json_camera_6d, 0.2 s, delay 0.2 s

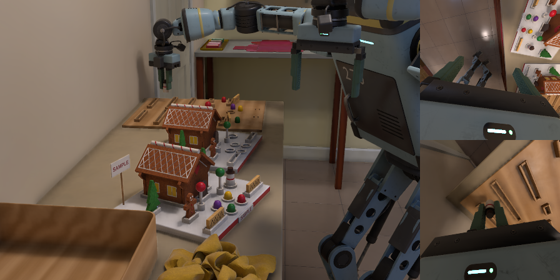R -165 -201 1841, 2 94 34, 84 17 -51, 20. L 227 -105 978, 1 94 34, -85 -17 50, 110. Base. Camera 501, -1 -94 -34
{"right": {"position": [-0.165, -0.201, 1.841], "rotation": [0.539, -0.295, 0.789, 0.842, 0.171, -0.511], "gripper": 0.020}, "left": {"position": [0.227, -0.105, 0.978], "rotation": [-0.523, 0.295, -0.799, -0.852, -0.170, 0.495], "gripper": 0.110}, "base": [0.000, 0.000, 0.000]}

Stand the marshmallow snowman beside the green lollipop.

{"right": {"position": [-0.121, -0.191, 1.756], "rotation": [0.312, -0.331, 0.891, 0.950, 0.094, -0.297], "gripper": 0.020}, "left": {"position": [0.227, -0.105, 0.979], "rotation": [-0.523, 0.295, -0.799, -0.852, -0.170, 0.495], "gripper": 0.110}, "base": [0.000, 0.000, 0.000]}
